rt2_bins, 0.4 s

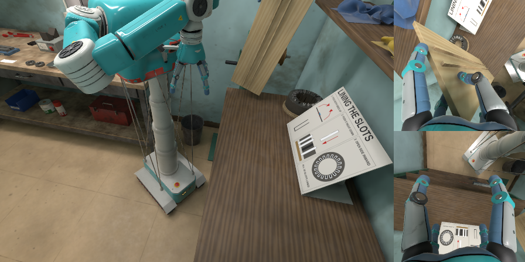R 402 -123 1282, 0 0 -100, 0 100 0, 126, tips 0 -73 123, 72 0 123, 0 72 123, -72 0 123. L 323 447 1461, 50 19 -85, 25 -97 -7, 3, tips 0 4 122, 75 0 122, 0 -12 123, -84 0 118. Base. Camera 804 -490 1605, -50 50 -71, 69 73 3

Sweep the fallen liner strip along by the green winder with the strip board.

0 128 128 128 128 128 128 0 128 128 128 128 128 128 128 128 128 128 128 128 112 157 127 130 131 151 255 128 128 128 128 128 128 128 128 128 128 128 128 128 128 128
